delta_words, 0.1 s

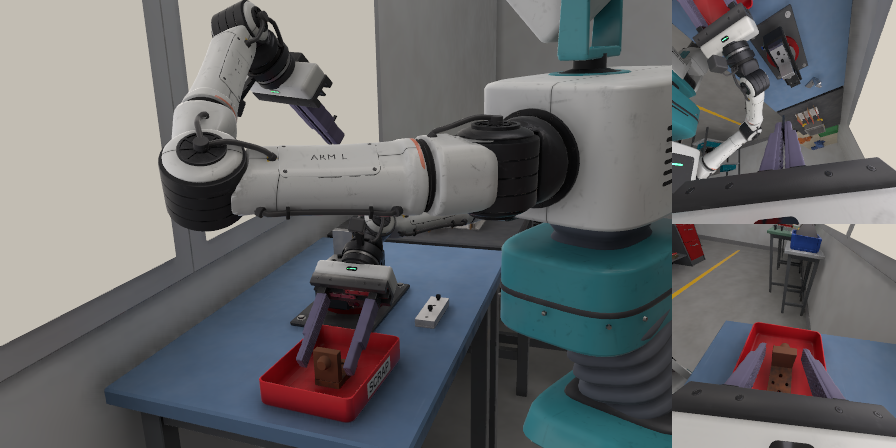R -39 449 838, -33 57 -75, -91 0 41, 66. L -13 142 1041, 45 67 59, -75 -8 66, 4. Base. Camera 1355, -2 27 96, 100 6 0

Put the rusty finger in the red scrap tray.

R up 2 away 1 tipaway 0 L right 0 close 4 B500500500
